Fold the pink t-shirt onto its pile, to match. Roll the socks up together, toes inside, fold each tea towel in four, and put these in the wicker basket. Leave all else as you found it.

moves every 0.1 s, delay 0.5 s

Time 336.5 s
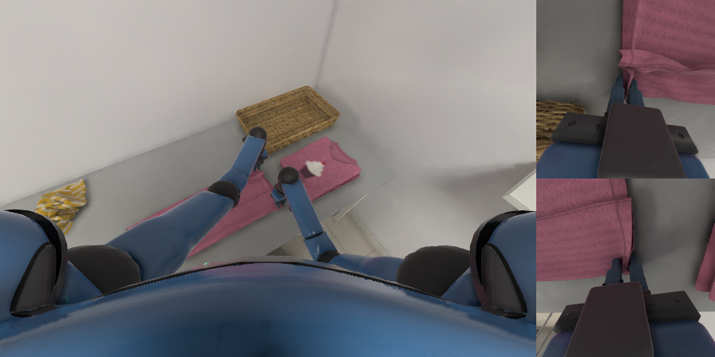C560 R512699331491600496587510549016e547652261 L483699381491599495414489451010e464627309 E500560

R500504500500500500497
hold
R501503499500500500497
hold
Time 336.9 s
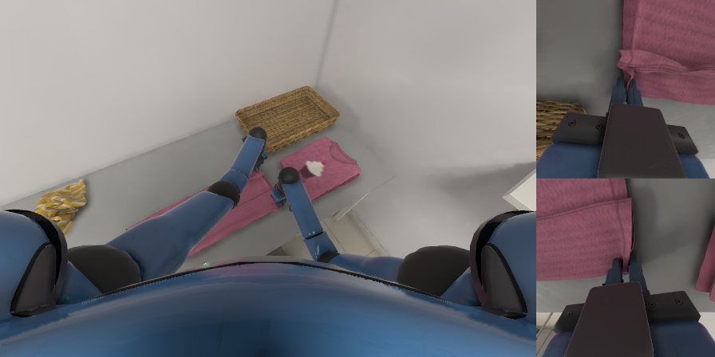C560 R512699331491599495587510549015e547652261 L483699381490599495414489451007e464627309 E500560

R500504500499500499497
hold
R500504500499500500497
hold
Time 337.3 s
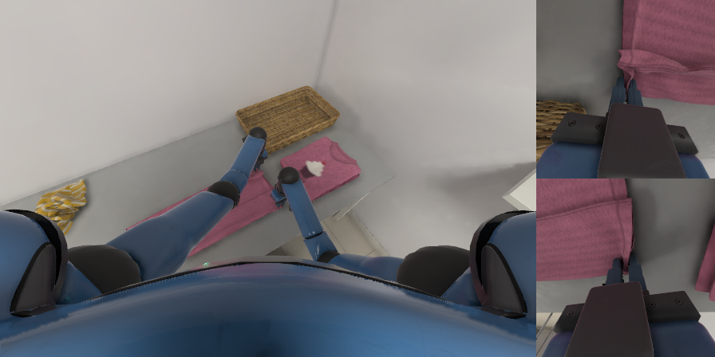C560 R512699331491599496586510549014e547652261 L483699381490599495414489451007e464627309 E500560

hold
R500504500500500499494
R500503500500500499494 L500503500
R501502499 L500501500
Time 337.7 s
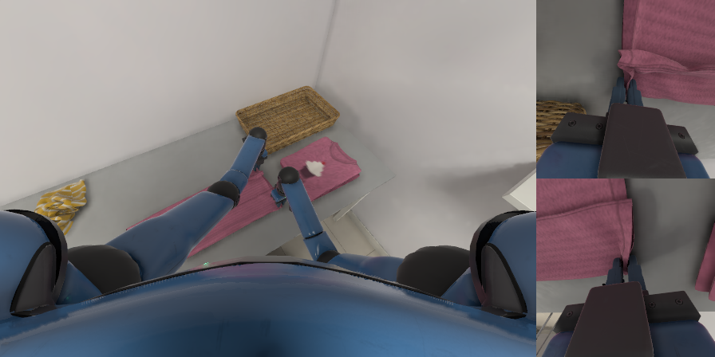C560 R512699331491600495587510549013e547652261 L483699381490599495414489451007e464627309 E500560

R501500499 L500499500
hold
hold
hold
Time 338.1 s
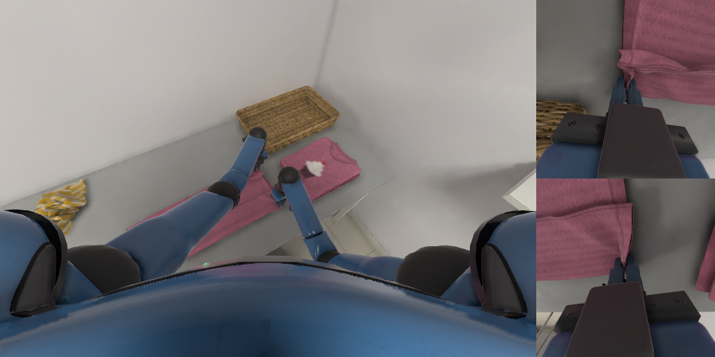C560 R512699331491600495587510549007e547652261 L483699381490599495414489451007e464627309 E500560

hold
hold
R500501500
L500500500
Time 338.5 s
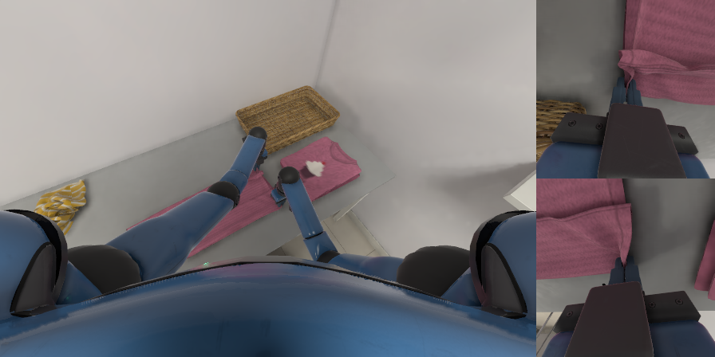C560 R512699331491600495587510549006e547652260 L483699381490599495414489451006e464627308 E500560

R500500499501500498500 L499499499501501498500
R499498498502500496500 L499497499502501496500
R496496497503500494500 L498496498503500493500
R494494497505500491500 L496494497505500490500
R491493496507501488500 L493493495506500488500
R489491494508501487500 L492491495508500486490
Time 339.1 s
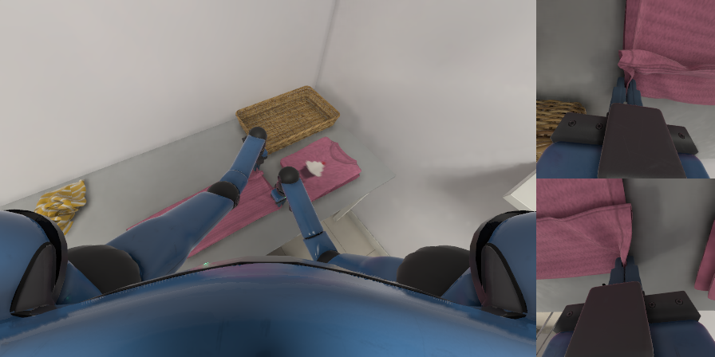C560 R512698331493600496587508549006e547652260 L482698380492600496413491452006e463628308 E500560

R488491493508500486500 L490490494508500485500
R487491492508500485500 L487491492508500485500
R487492492507500486500 L487492492508500486500
R488493493506500489500 L488494493507500488500
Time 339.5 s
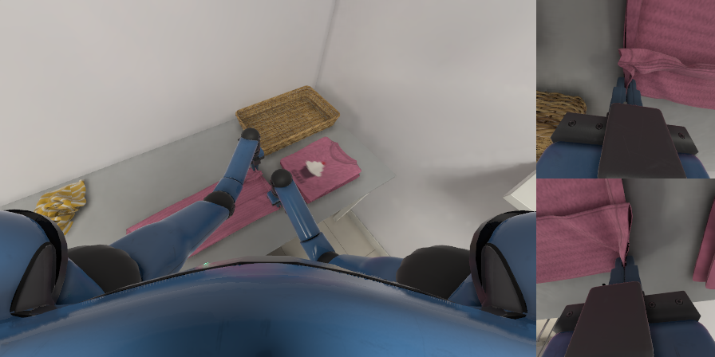C560 R510696329506600503587493549006e545652259 L481696379505600503413506451006e458636300 E500560

R490495495505500492500 L491496495505500492500
R494497497503500495500 L494497496503500495500
R497499498501500497500 L497499498501500497500
hold
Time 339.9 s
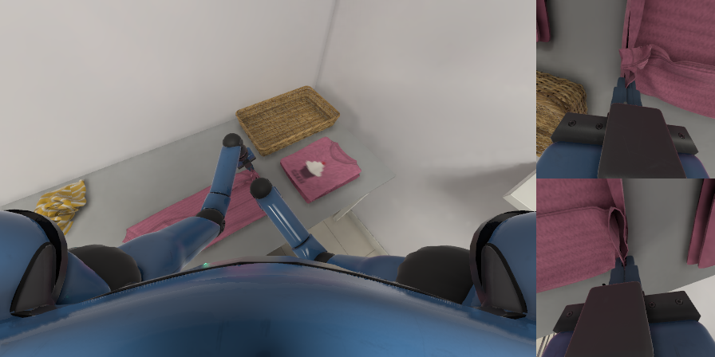C560 R504692326527595515583469546006e541652259 L476692376527595515417531454004e450644289 E500560

hold
hold
L500499500
R500497500 L500496500
